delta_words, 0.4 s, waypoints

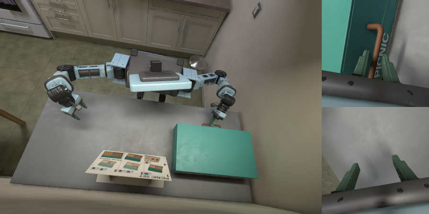R -360 927 376, 23 97 -6, -30 1 -95, 72. L 499 1007 364, -39 65 -65, 6 72 69, 28. Base. Camera 1111, 12 90 43, 99 -13 0

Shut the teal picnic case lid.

R right 0 L right 2 up 4 away 5 tipaway 0 B500500500
